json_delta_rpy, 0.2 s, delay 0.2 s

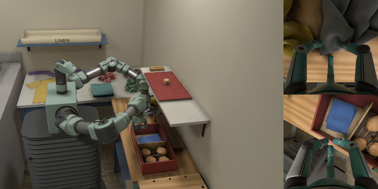R 463 -207 175, 17 39 -91, -10 -91 -41, 14, tips 0 -15 146, 13 8 147, -13 7 147. L 603 211 18, 4 0 -100, 49 -87 2, 52, tips 0 34 147, 29 -17 147, -29 -17 147. Base. Camera 127 -1540 1156, 22 85 -49, 97 -22 4

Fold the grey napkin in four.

{"left": {"grip": 0.29, "thumb": {"thumb_x": 0.0, "thumb_y": -3.0, "thumb_z": 0.0}, "index": {"index_x": -3.0, "index_y": 1.0, "index_z": 0.0}, "middle": {"middle_x": 3.0, "middle_y": 2.0, "middle_z": 0.0}}}
